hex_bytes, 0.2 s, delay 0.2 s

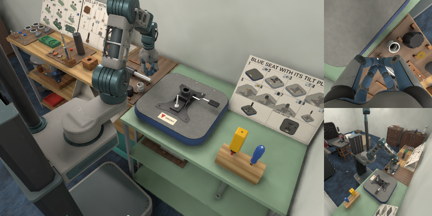R -53 811 1053, 0 100 0, -81 0 59, 8, tips 0 -13 157, 13 0 157, 0 13 157, -13 0 158. Base. Camera 921, 2 72 69, 100 -2 0

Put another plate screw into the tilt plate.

6DF59F7C37FD806981FFF800800800800800800800800800800800800800800800
